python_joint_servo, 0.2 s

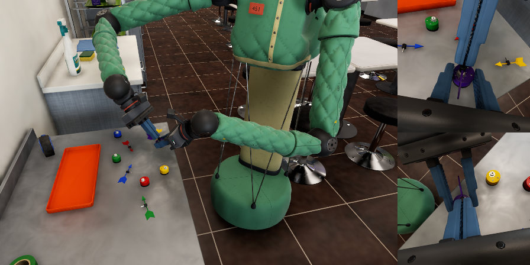R joints 63 56 -83 108 -76 55 -59, 686 -175 96, -9 63 -77, 99 14 0, 1. L joints 23 12 -39 105 56 -68 144, 679 -158 69, 12 -80 -59, -99 -15 0, 29. Torso joints 759. Camera 1257 354 639, -70 -43 -57, -52 85 0
right.servo_j([1.105, 0.977, -1.453, 1.879, -1.324, 0.953, -1.027])
right.gripper.move(0.001)
left.servo_j([0.395, 0.212, -0.682, 1.829, 0.983, -1.192, 2.517])
left.gripper.move(0.029)
torso.move(0.759)

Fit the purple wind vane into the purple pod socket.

right.servo_j([1.111, 0.968, -1.469, 1.879, -1.357, 0.960, -1.000])
right.gripper.move(0.000)
left.servo_j([0.394, 0.213, -0.678, 1.833, 0.989, -1.187, 2.513])
left.gripper.move(0.001)
